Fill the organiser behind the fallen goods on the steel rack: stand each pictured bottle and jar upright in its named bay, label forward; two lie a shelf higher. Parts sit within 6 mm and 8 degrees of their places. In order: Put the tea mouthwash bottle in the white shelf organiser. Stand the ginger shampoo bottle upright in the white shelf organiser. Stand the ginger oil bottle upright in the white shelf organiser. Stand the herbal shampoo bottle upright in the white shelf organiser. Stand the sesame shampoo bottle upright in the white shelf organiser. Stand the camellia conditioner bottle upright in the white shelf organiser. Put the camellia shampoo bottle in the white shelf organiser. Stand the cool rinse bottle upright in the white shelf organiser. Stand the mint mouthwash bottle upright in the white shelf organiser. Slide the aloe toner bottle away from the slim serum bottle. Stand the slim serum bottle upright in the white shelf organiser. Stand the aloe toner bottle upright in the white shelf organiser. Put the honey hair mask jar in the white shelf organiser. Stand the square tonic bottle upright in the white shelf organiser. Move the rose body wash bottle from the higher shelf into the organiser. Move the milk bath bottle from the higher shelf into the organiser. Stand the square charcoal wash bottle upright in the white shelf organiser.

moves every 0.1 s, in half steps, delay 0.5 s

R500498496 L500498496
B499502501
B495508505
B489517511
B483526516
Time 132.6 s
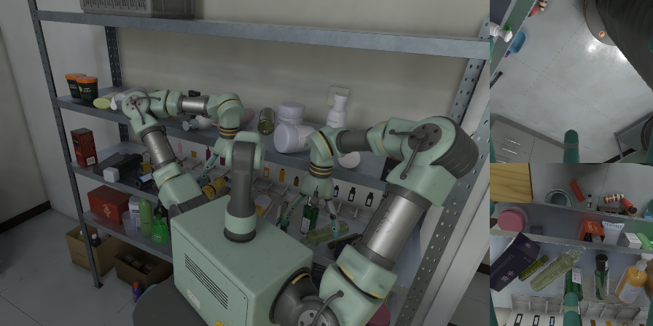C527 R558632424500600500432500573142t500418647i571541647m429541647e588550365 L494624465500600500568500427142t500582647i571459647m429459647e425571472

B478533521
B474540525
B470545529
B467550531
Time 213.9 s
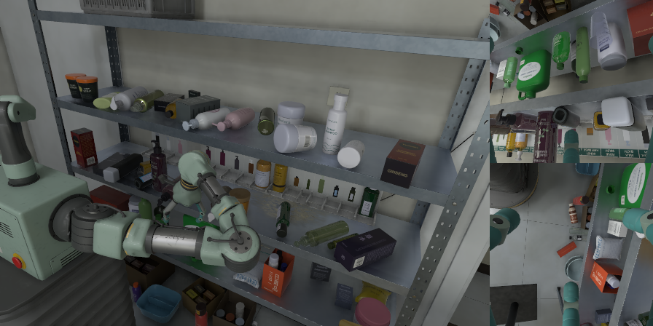C527 R457654456476592530571496570104t500440647i552530646m448530647e509628385 L311689527543585531415527544142t500582647i571459647m429459647e235650465

hold
hold
hold
hold
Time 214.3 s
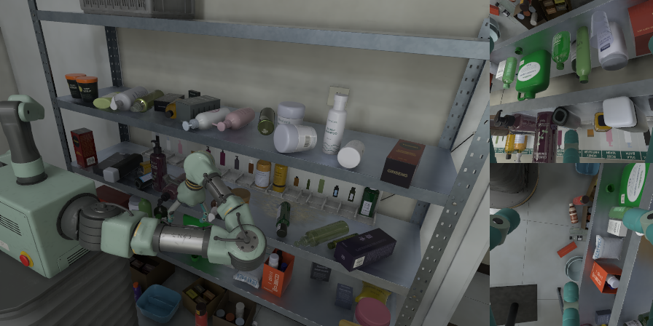C527 R460655458475592530571497570104t500440647i552530646m448530647e509628386 L314689529542585531414526544142t500582647i571459647m429459647e235651465

hold
R502500505501502498500t500495500i505503500m496503500
R508506518503506499500t500493500i506503500m494504500
R517516546504514495500i505503500m495503500
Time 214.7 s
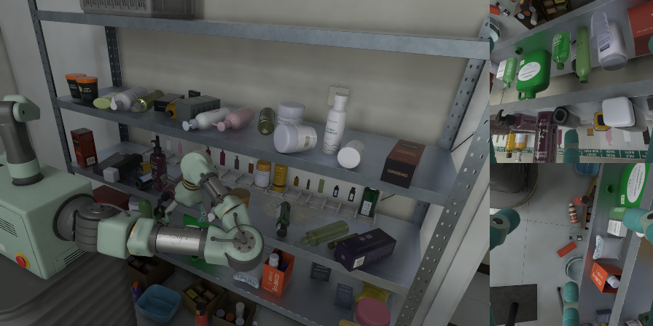C527 R459655457475592530571496570104t500440647i552530646m448530647e509628386 L312689528542585531414527544142t500582647i571459647m429459647e235651465

R525526569505522493500
R531534587506528492500
R535538597508532490500
R536540602508532490500
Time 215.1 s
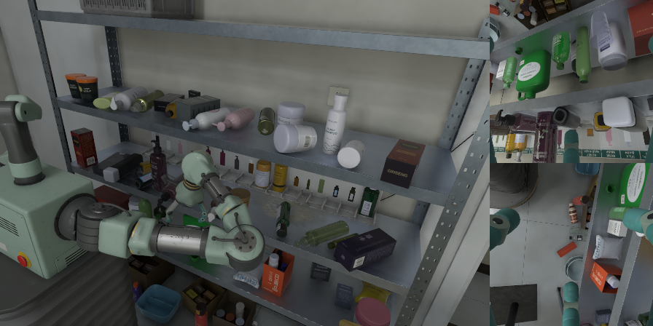C527 R459655458476592530572496570109t500438647i554531647m446531647e509628387 L313689528542585531414527544142t500582647i571459647m429459647e235651465

R534542601509534489500
R532542600509534489500e484542584
R531542602509536489500
R530544604509536489500
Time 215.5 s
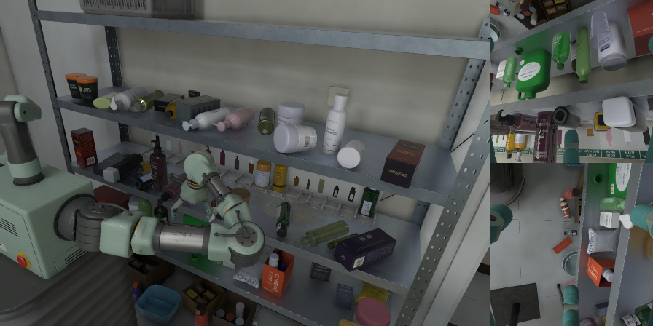C527 R463660469482592535579492561117t500433647i557533647m443533647e509631394 L313689528542585531414527544142t500582647i571459647m429459647e235651465

R530546604508538490500
R529546603506540492500
R529546603505542493500
R526544598503540497500
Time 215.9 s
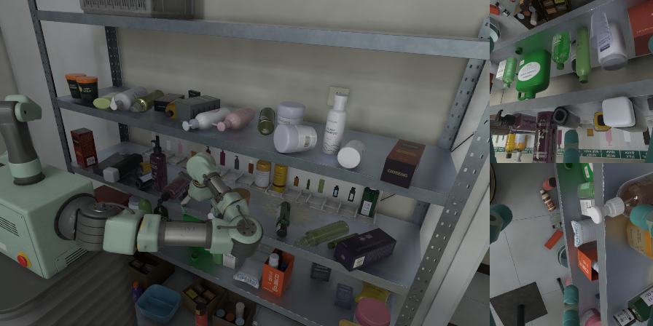C527 R470667488496591541589485543117t500433647i558533647m443533647e508637408 L313689528542585531414527544142t500582647i571459647m429459647e235651465

R526540589502538501500e457528582
R521530565499530502500e465520563
R514518540499520502500e473516543
R508506518
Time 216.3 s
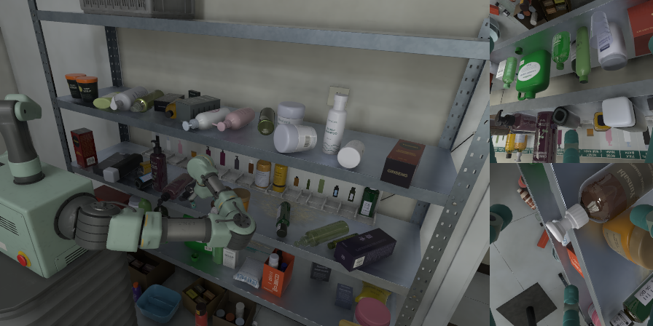C527 R476676507511589544595478521117t500433647i558533647m443533647e504644423 L313689528542585531414527544142t500582647i571459647m429459647e235651464

R505500504502504501500
R503498499502502501500
hold
hold
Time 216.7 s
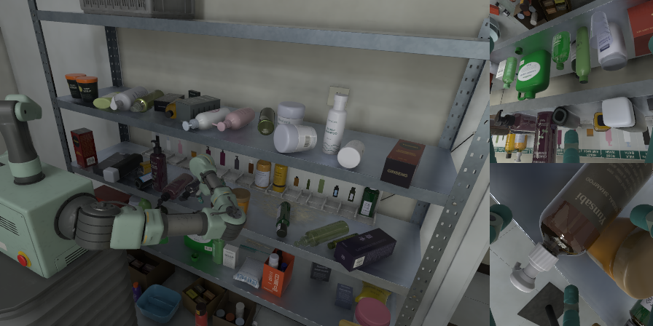C527 R481684524521589540597478497117t500433647i558533647m443533647e496649439 L313689528542585531414527544142t500582647i571459647m429459647e235651464

hold
hold
hold
R502498496
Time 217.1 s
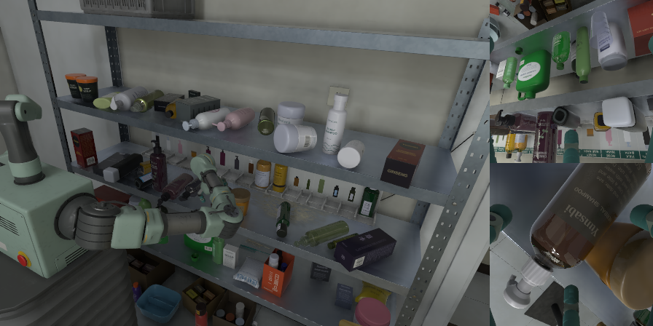C527 R482685526522589539597478494117t500433647i558533647m443533647e495649440 L313689528542585531414527544142t500582647i571459647m429459647e235651464

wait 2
R505500504500502500500
R509502510500506500500
R516512524496514505500
R523520533493520512500
R526526537488524523500
R524524532485524531500
R519518521485520531500
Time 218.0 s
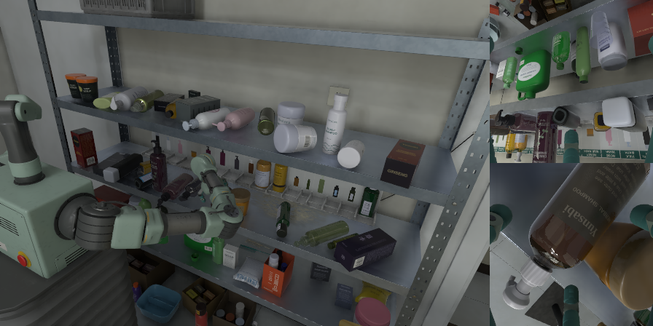C527 R482685526522589539597478494117t500433647i558533647m443533647e495650440 L313689528542585531414527544142t500582647i571459647m429459647e235651464

R514514512487514527500
R508510506492508518500
R506506500
R503502499498502504500
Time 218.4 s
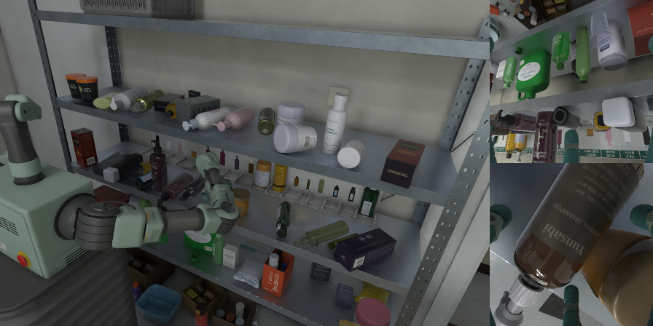C527 R486689533518593531597487482117t500433647i558533647m443533647e490649448 L312689528542585531414527544142t500582647i571459647m429459647e235651464

hold
hold
hold
Rt500506500i496498500m503498500
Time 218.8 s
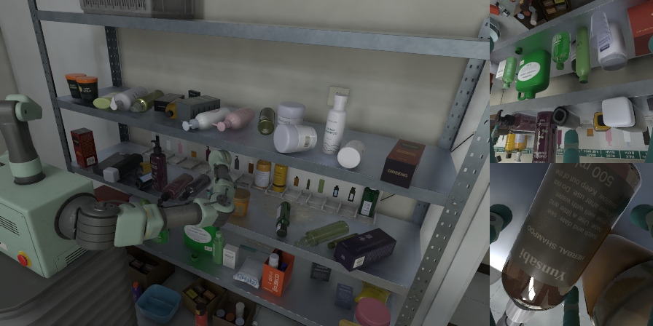C527 R488692535507597523597499475117t500433647i558533647m443533647e487648452 L313689528542585531414527544142t500582647i571459647m429459647e235651464

Rt500514500i490494500m510494500
Ri490494500m510494500
Ri490494500m510494500
Rt500495500i490494500m510494500
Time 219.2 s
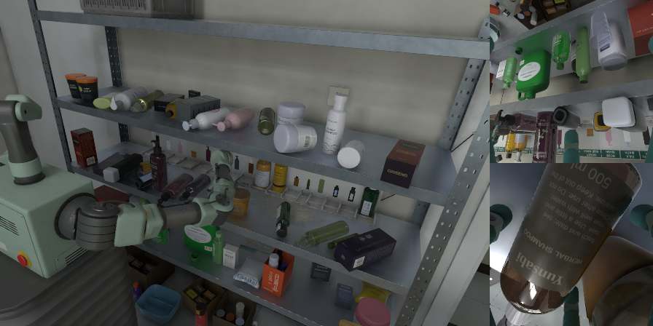C527 R488693536505597522597501474117t500433647i558533647m443533647e487648453 L313689528542585531414527544142t500582647i571459647m429459647e235651464

Rt500492500i499499500m501500500
Rt500508500i487492499m513492499
Rt500524498i471483493m529483493
R499498497t500535494i460477484m540476484
Rt500533494i468478486m532478486
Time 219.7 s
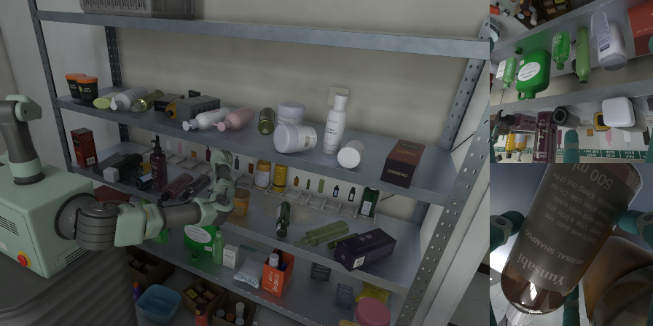C527 R488693536505597522597501474094t500445647i548528647m452528647e487648453 L313689528542585531414527544142t500582647i571459647m429459647e235651464

Rt500545488i473475485m527475485
Rt500546486i483476489m518475489
Rt500542489i484474489m517474489
Rt500541489i485473488m516473488
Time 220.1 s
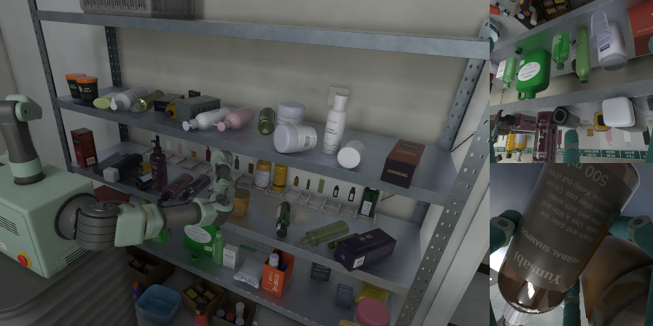C527 R489693535505597522596501474079t500444647i537523646m463524646e487648453 L313689528542585531414527544142t500582647i571459647m429459647e235651464

hold
Ri486472488m515472488
Ri487472489m514472489
hold
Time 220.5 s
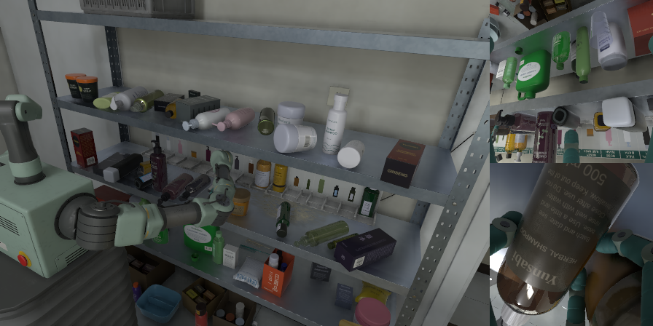C527 R488693536505597522597501474060t500445647i521521643m478521643e487648453 L313689528542585531414527544142t500582647i571459647m429459647e235651464

R500494496i488472489m512472489
Ri489472489m511472489
Ri490471490m510472490
R500494496
Ri492471490m509471490
Ri493471490m508471490
hold
R500492496
